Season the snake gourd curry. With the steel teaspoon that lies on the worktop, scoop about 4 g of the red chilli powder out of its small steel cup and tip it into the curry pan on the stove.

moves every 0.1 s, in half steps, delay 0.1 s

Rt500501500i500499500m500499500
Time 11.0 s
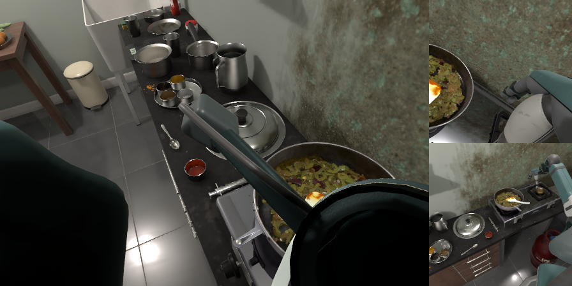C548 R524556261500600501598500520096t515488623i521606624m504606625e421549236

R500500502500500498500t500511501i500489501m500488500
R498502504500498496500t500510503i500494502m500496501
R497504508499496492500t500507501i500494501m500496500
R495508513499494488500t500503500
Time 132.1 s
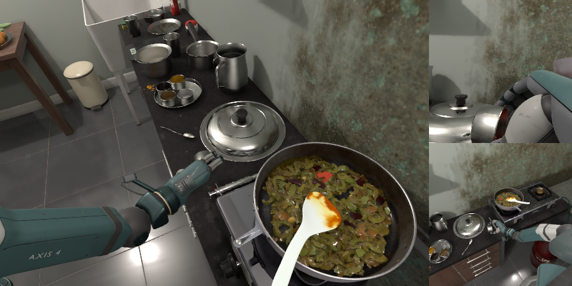C548 R480625347524557579584447513050t515511624i520576625m504576625e405546259

R496504500502498464500
R496504498502500466500
R494504499502500466500
R494504501500502466500
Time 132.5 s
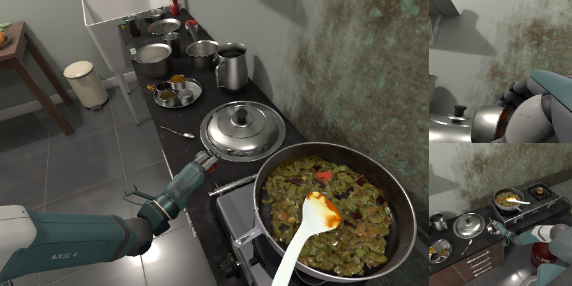C548 R480626347537548580567426513050t515511624i520576625m504576625e409551263

R496504502495502470500
R494502505487502477500
R493502505478502482500
R491502505472502487500
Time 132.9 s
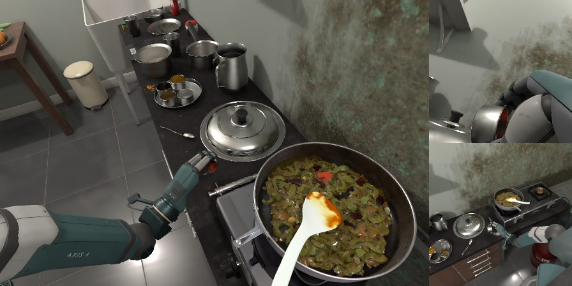C548 R479626347548542577549414516050t515511624i520576625m504576625e411554266

R491504505469500490500
R491504505467500490500
R493504505465500490500
R493502505465498490500
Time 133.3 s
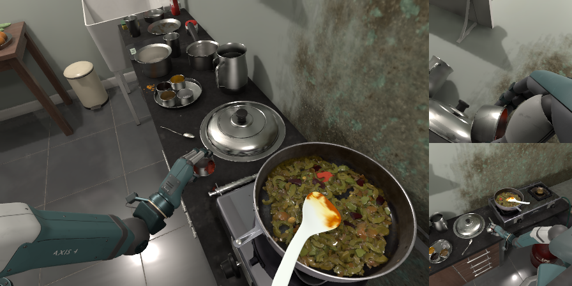C548 R477628348553553566541416535050t515511624i520576625m504576625e407551264

R493502507467496490500
R491504507467496490500
R491504505467494490500
R493504505469494492500
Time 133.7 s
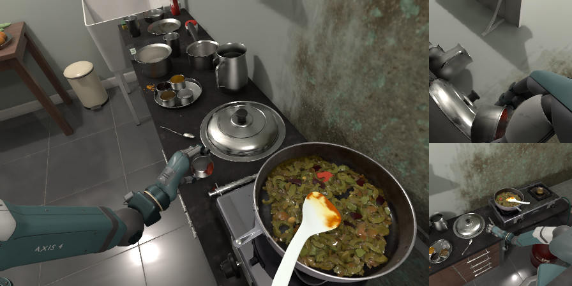C548 R476629349557565550533426559050t515511624i520576625m504576625e403547261

R496502502481496494500
hold
hold
hold
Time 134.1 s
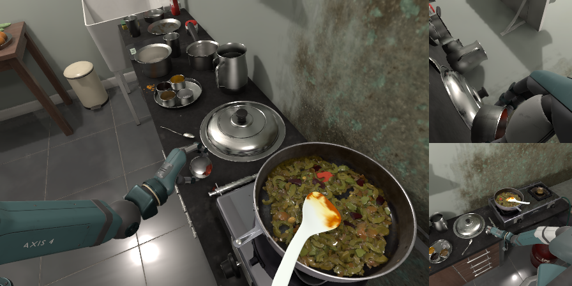C548 R475630349558569544529432567050t515511624i520576625m504576625e401546260

R496502502485496496500
R493504505473492491500
R493504505467490490500
R493504505467490490500
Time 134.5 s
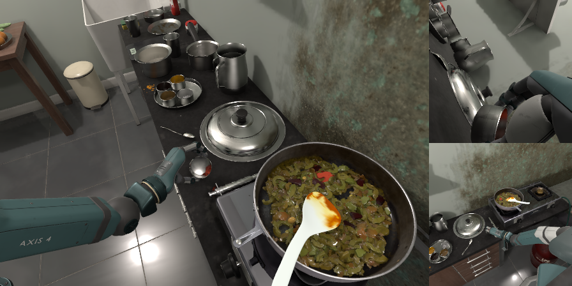C548 R475631349559571538525438575050t515511624i520576625m504576625e400545260

R493506505469488490500
R491506505469488490500
R493506505469486490500
R493506505469486490500
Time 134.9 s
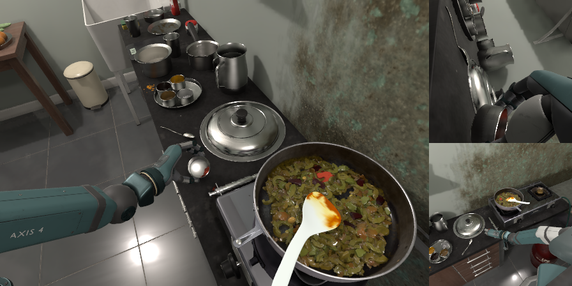C548 R473632350563574524513459590050t515511624i520576625m504576625e398544259

R493506505471486489500
R490506503471484489500
R490506503471484489500
R492506503471484491500
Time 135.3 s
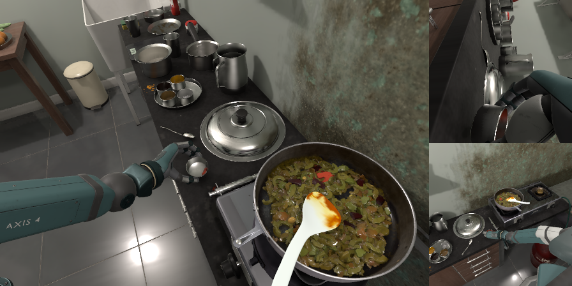C548 R472634350567573516502477597050t515511624i521576625m504576625e398544259

R494510503475486493500
R494512503479488494500
R496514502485492496500
R498516500492494497500
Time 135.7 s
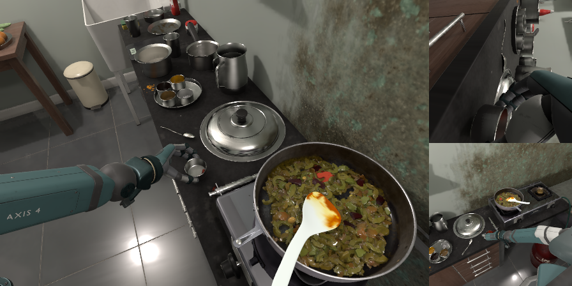C548 R470636351570571509489498599050t515511624i520576625m504576625e398544260

R498514500
R498508500
R500504500
hold
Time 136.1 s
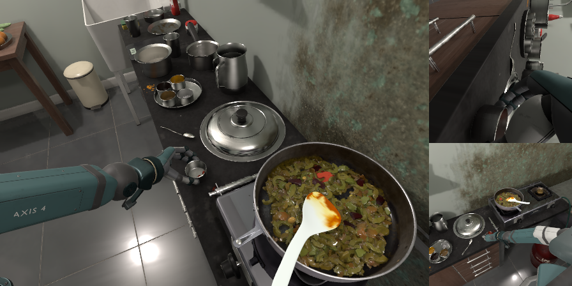C548 R470638351570571509488500599050t515511624i520576625m504576625e398545261

hold
hold
Rt500516498i500490499m500494499
Rt500505500i500497500m500498500
Rt500499500i500501500m500501500
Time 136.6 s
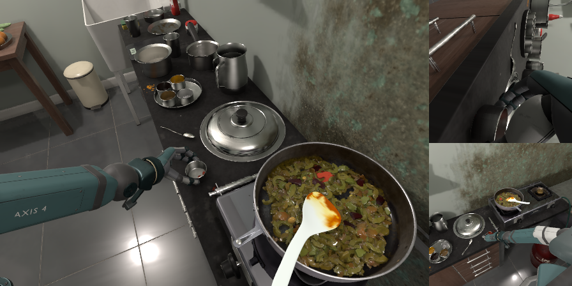C548 R470638351570571509488500599051t515510624i521576625m504576625e398545261

Rt500497500i500503500m500503500
Rt500496500i500505500m500505500
Rt500489500i500515500m500514500
Rt500493500i500513500m500512500
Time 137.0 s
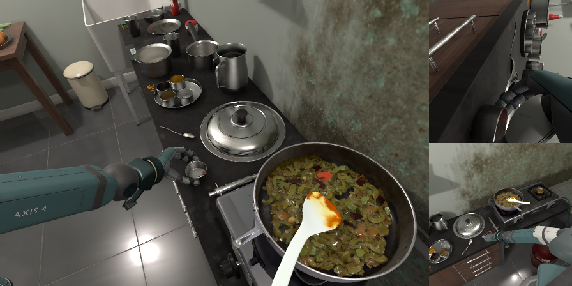C548 R470638351570571509488500599057t515507624i521579625m504580625e398545261

Rt500497500i500508500
hold
Rt500502500
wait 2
R498492498t501503500i500499500m500499500
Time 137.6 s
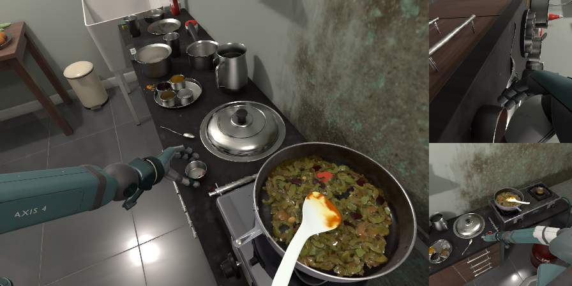C548 R470638351570571509488500599074t515502624i521591626m504591625e398545261

R494480499t501511500i500494500m500496500
R490464501500500502500t500504500i500498500m500498500
R491452505500500504500t500499500
R491450513503504508500
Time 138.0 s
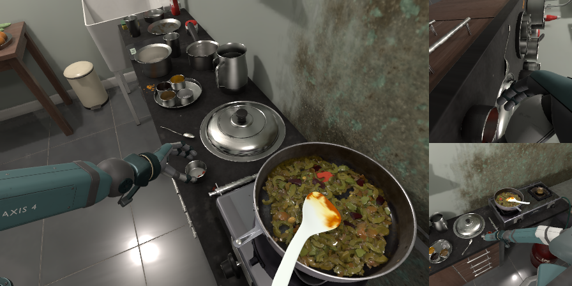C548 R469633351570571509488500599065t515508624i521588626m504589625e397544259

R493456523504506514500
R494472535505512522500
R495488545505516528500
R496500551505518530500
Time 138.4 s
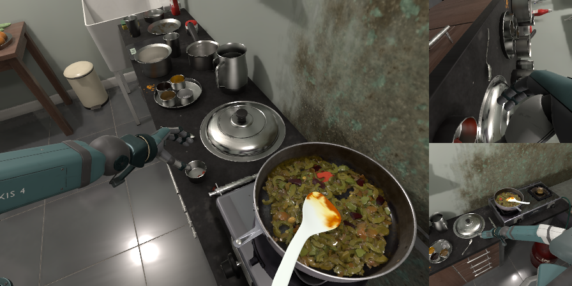C548 R467626357561579507494496600069t515505624i521589626m504589625e395543259

R496504553505518530500
R496504551505520530500
R496504551505520528500
R496504551505520528500
